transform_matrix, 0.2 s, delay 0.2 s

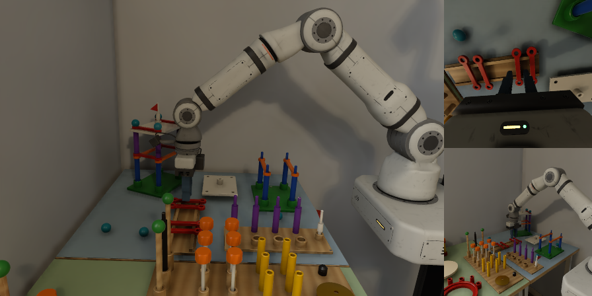R 675 46 51, 0 0 -100, -4 -100 0, 23. Camera 585 856 433, 0 -96 -29, -100 -1 4
matrix: 0.999 -0.038 0.000 0.675 -0.038 -0.999 0.001 0.046 -0.001 -0.001 -1.000 0.051; gripper: 0.023

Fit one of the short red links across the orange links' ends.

matrix: 0.999 -0.038 0.000 0.675 -0.038 -0.999 0.001 0.046 -0.001 -0.001 -1.000 0.032
